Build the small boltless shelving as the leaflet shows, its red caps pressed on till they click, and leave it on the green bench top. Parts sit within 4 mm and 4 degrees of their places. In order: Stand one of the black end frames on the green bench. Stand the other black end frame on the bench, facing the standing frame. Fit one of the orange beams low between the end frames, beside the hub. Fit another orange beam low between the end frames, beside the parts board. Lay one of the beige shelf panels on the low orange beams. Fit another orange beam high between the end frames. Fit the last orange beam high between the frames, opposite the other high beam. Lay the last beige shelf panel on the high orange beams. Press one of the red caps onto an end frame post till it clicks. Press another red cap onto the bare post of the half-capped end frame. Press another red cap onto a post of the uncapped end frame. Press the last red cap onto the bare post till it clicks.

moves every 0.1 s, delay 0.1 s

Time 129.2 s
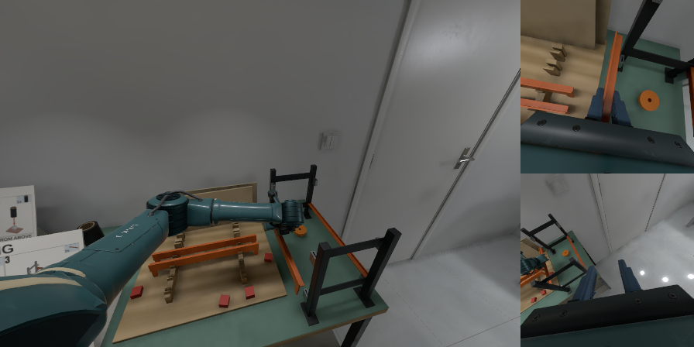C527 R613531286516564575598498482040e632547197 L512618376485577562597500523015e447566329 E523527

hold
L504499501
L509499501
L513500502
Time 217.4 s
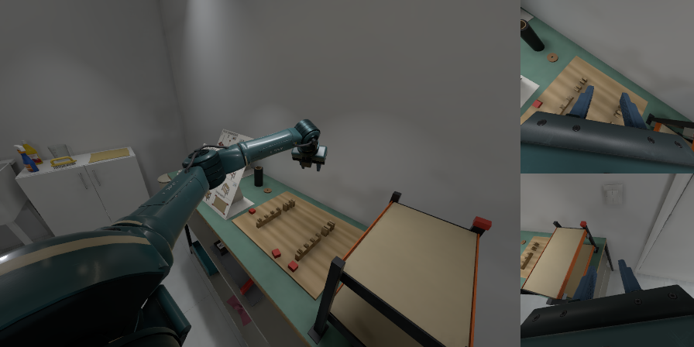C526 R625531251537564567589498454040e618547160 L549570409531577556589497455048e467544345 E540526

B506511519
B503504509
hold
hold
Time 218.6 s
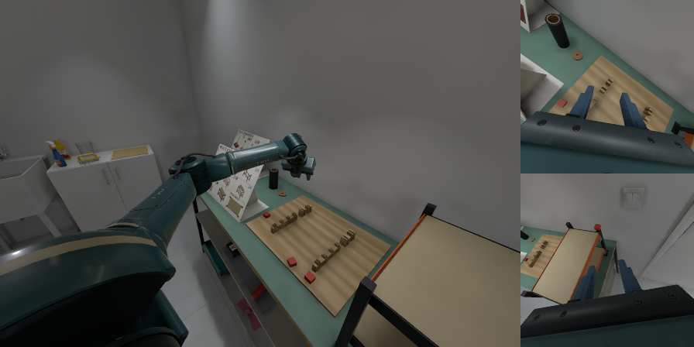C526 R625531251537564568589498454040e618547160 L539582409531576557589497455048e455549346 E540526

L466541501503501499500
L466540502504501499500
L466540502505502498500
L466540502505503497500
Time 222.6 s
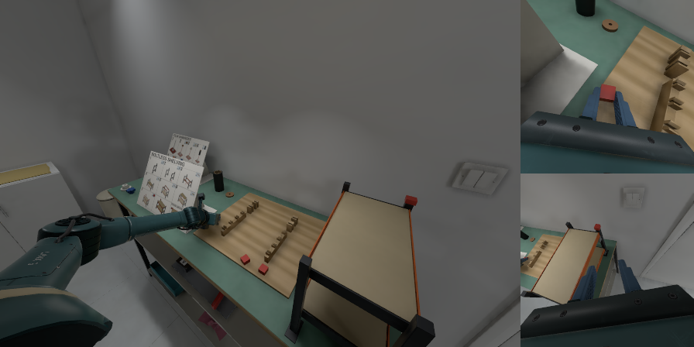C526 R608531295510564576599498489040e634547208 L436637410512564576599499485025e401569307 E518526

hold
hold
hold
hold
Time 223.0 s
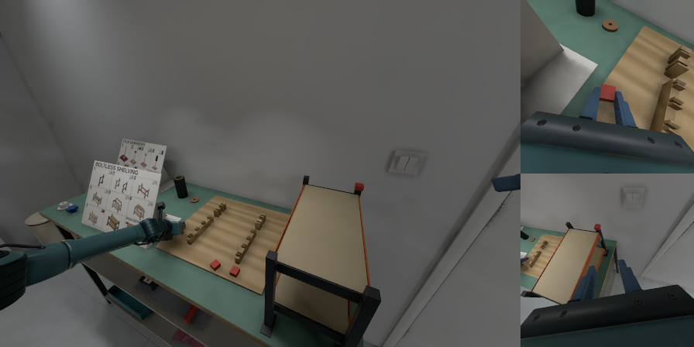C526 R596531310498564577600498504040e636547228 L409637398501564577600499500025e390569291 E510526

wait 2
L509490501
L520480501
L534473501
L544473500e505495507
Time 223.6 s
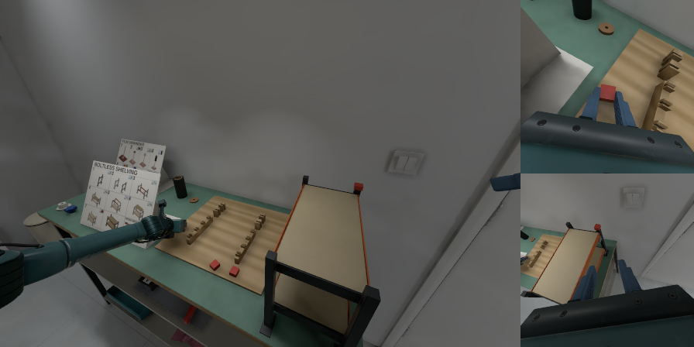C526 R596531310498564577600498505040e636547228 L413633398501564577600499500025e390568291 E510526

L550472501e509494511
L549472501e512495514
L550472501e515496515
L549472501e518497517
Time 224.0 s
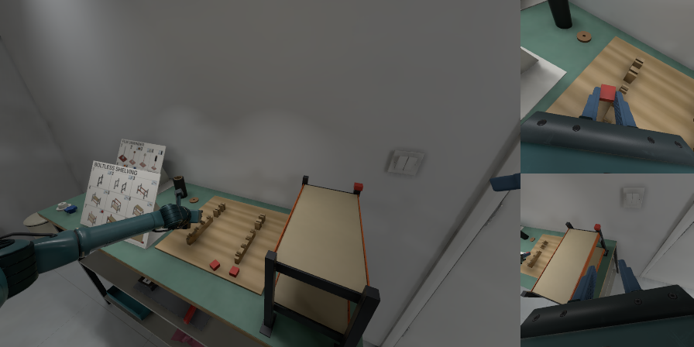C526 R596531310498564577600498505040e636547228 L432622398501564577600499499025e393566296 E510526

L549472501501500500500e520496518
L549472501
L550471501
L550472501
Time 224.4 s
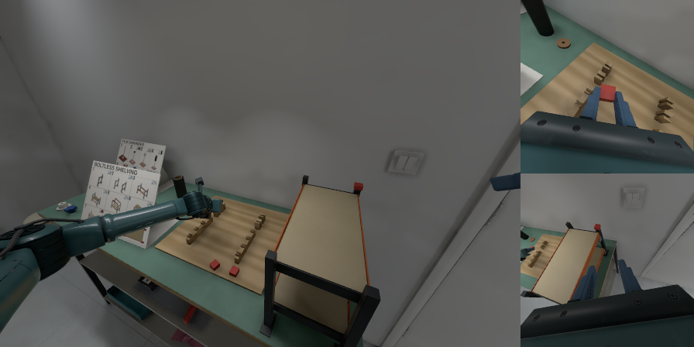C526 R596531310498564577600498505040e636547228 L453610399501564577600499499025e401564303 E510526

L550473501500502500500
L550472501500505500500
L550472500500507500500e528487515
L550472500500507500500
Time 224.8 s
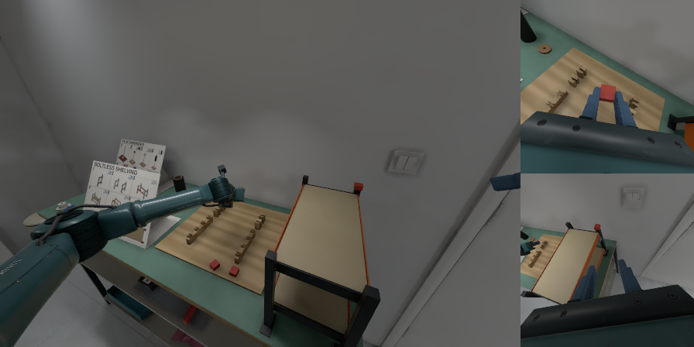C526 R596531310498564577600498505040e636547228 L474598400503564577600499496025e414562311 E510526

L551472500500508499500
L551472500500509499500
L551472501500509500500
L551472500500509500500
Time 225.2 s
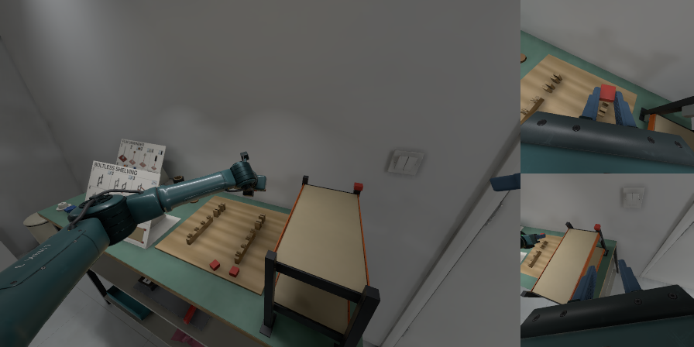C526 R596531310498564577600498505040e636547228 L496586400513564576599499485025e427556317 E510526

L552472500500509500500
L551473500500509500500
L552475500500508500500
L552476500501508500500
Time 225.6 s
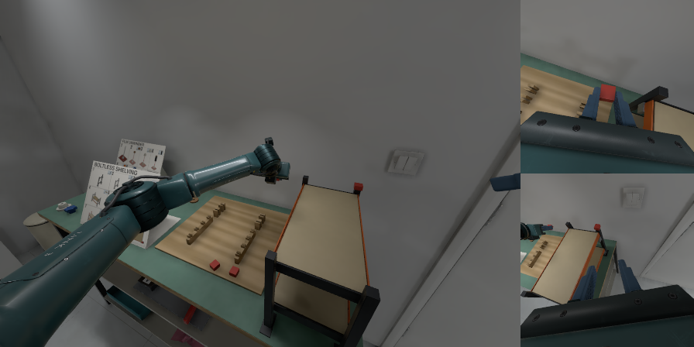C526 R596531310498564577600498504040e636547228 L517575400522564573596499472025e443550320 E510526

L552481500501507500500
L549488500500506500500
L534502500500504500500
L517512500
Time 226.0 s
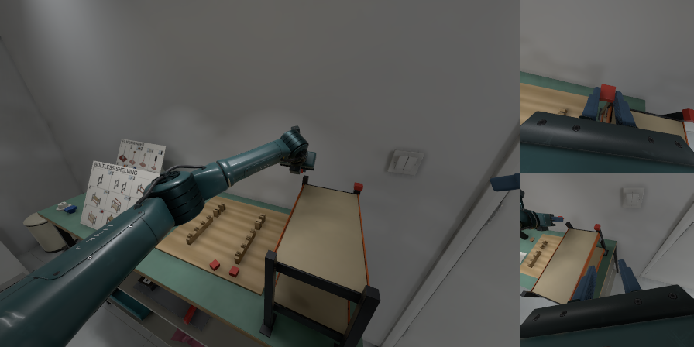C526 R596531310498564577600498504040e636547228 L539567401529564571593499462025e464545318 E510526

L504513501
hold
hold
hold
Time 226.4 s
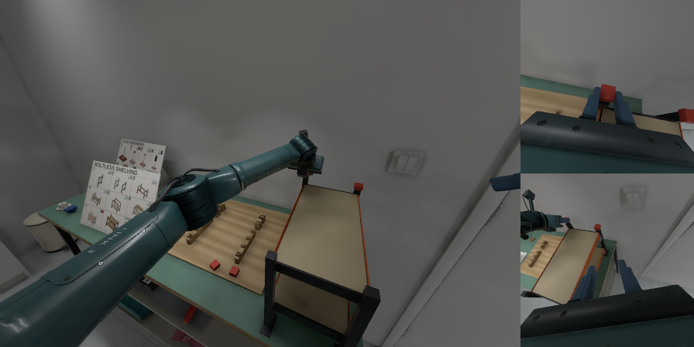C526 R596531310498564577600498505040e636547228 L543571401531564570592499461025e468546316 E510526

hold
L498502497500501500500
L496503494
hold
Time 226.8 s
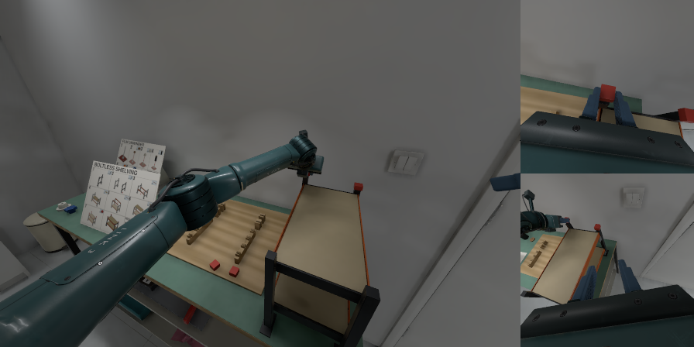C526 R596531310498564577600498505040e636547228 L543571400531564570592499460025e467546317 E510526

hold
hold
hold
hold
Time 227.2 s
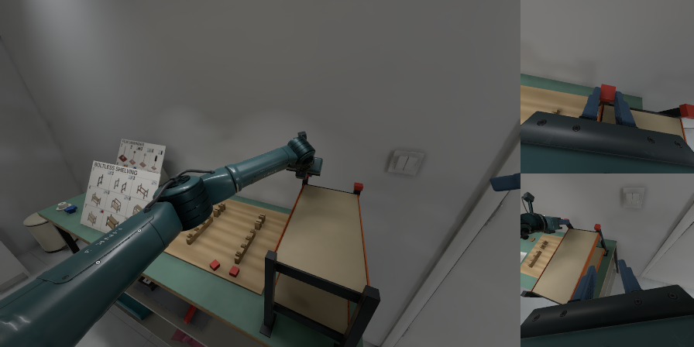C526 R596531310498564577600498505040e636547228 L542572399531564570592499460025e465547317 E510526

hold
hold
L501499500
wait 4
L500501500
L499502500500500501500
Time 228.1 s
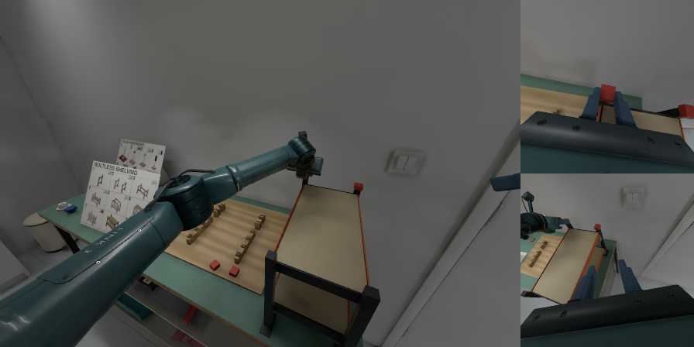C526 R596531310498564577600498505040e636547228 L543571399531564570592499460025e465547317 E510526

L499502500501500502500
L500502500
L501504500
L500506500
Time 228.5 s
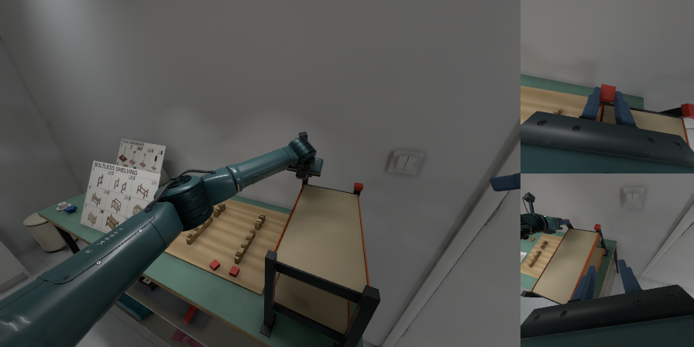C526 R596531310498564577600498505040e636547228 L543572399530564571592501460025e466547317 E510526

L500506500
L500506500
L500506500
L500506500
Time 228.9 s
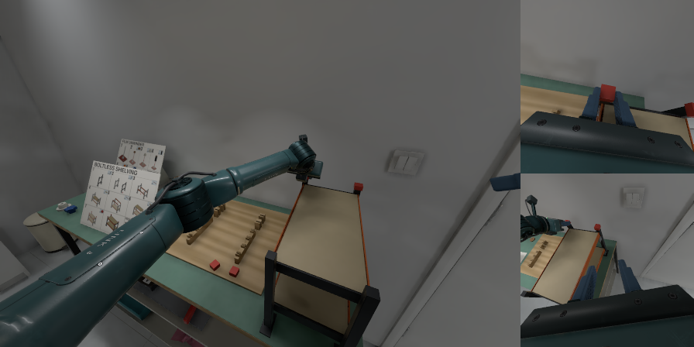C526 R596531310498564577600498505040e636547228 L543574399530564571592501460025e466548317 E510526

L499506500
L499508500
L500511500
L500513500
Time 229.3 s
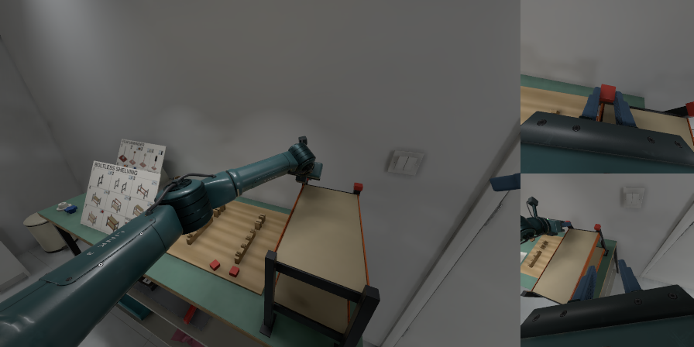C526 R596531310498564577600498505040e636547228 L543575400530563572592501460025e465549317 E510526

L500515500
L500501501499500500500
L500501500
hold
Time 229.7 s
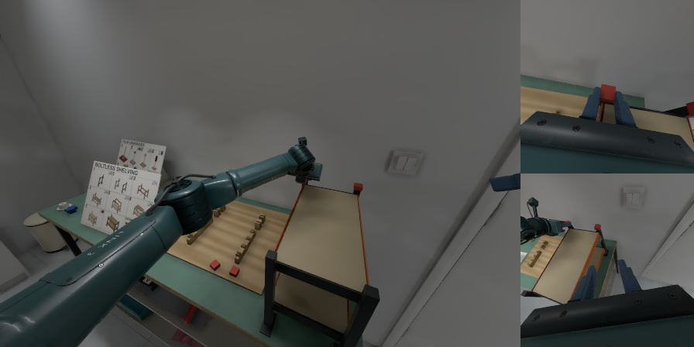C526 R596531310498564577600498505040e636547228 L543575400531563572592501460025e465549318 E510526

hold
hold
hold
L501502500499500501515
hold
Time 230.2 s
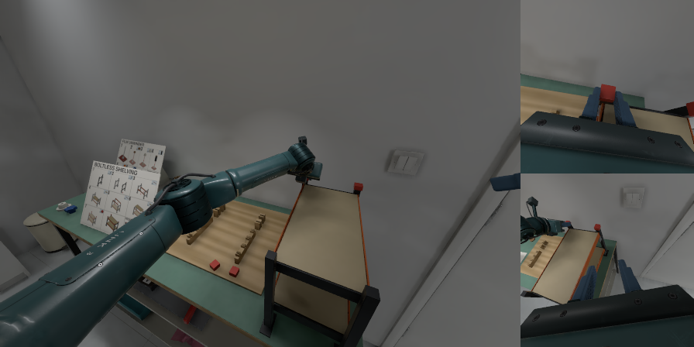C526 R596531310498564577600498505040e636547228 L543575399531563571592501460025e465549317 E510526

L500502499
hold
hold
hold
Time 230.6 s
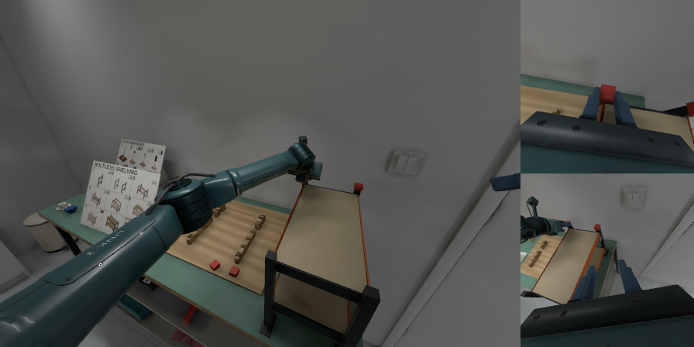C526 R596531310498564577600498505040e636547228 L543575399530564571591501460025e465549317 E510526

hold
L500499500
L499495498
L496485493
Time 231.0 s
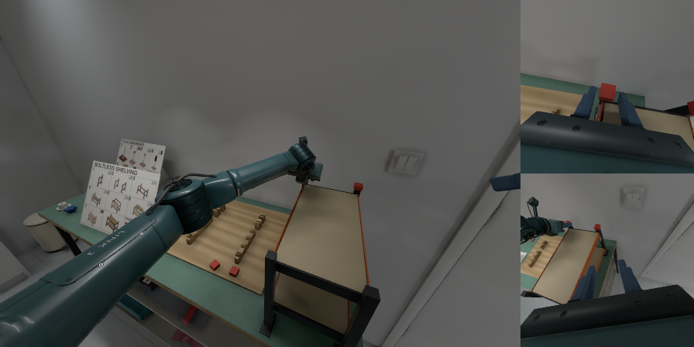C526 R596531310498564577600498505040e636547228 L543576399530564571592501460040e465549317 E510526

L487479487
L471487481499501500500
L457501478498502500508
L451513477498503501500
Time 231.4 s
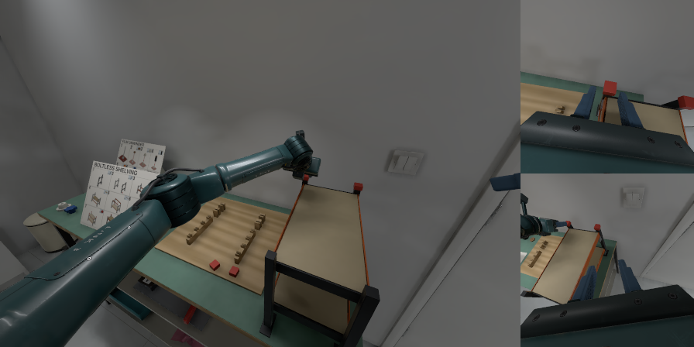C526 R596531310498564577600498505040e636547228 L537569394530564570591501459040e455547319 E510526

L453520476497504501500
L457526473497505502500
L461530472497505502500
L463533471496505502500
